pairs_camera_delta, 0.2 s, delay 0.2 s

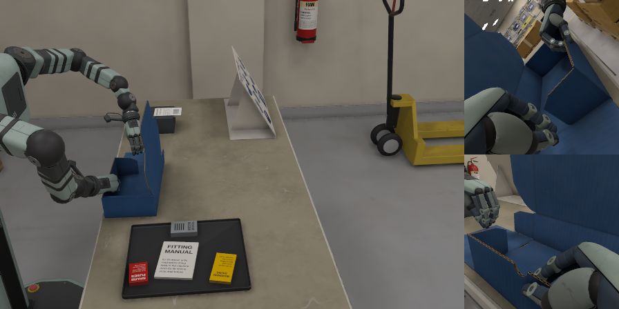R -412 100 1661, -19 23 96, 94 -24 24, 0, tips 18 37 103, 17 46 104, 7 45 104, -10 39 101. L -360 -10 1835, 10 96 26, -34 -21 92, 0, tips 13 -37 105, 18 -46 106, 3 -41 105, -10 -42 102. Base. Camera 975, -1 -86 -50

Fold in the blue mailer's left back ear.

R: position x=-3 y=+6 z=+5 rotation rx=-0.7 ry=-0.7 rz=+0.6 thumb thumb_x=-1 thumb_y=+33 thumb_z=-22 index index_x=+0 index_y=-20 index_z=-11 middle middle_x=-3 middle_y=-13 middle_z=-7 ring ring_x=+1 ring_y=-3 ring_z=-2 | L: position x=+81 y=-18 z=+34 rotation rx=-8.9 ry=-5.8 rz=-3.1 thumb thumb_x=+0 thumb_y=-4 thumb_z=-1 index index_x=+0 index_y=+2 index_z=-1 middle middle_x=+0 middle_y=+0 middle_z=+0 ring ring_x=+0 ring_y=+0 ring_z=+0 | base forward=+0 left=+0 turn_left=+0.0
